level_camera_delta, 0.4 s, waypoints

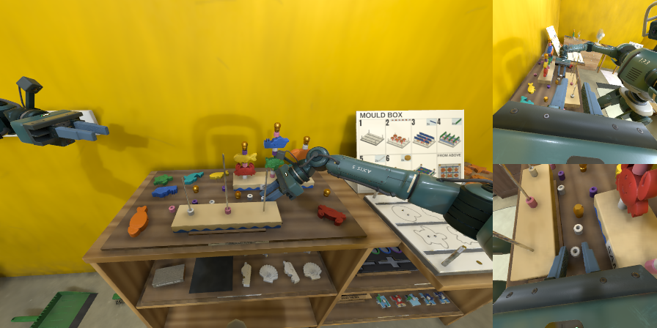R 62 379 413, -73 68 -4, -6 -1 100, 27. L -356 138 372, 99 15 -5, -6 0 -100, 27. Base. Camera 410, 0 52 86, 100 0 0

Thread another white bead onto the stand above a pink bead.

R500500500500501499497 L500500500 B500500500
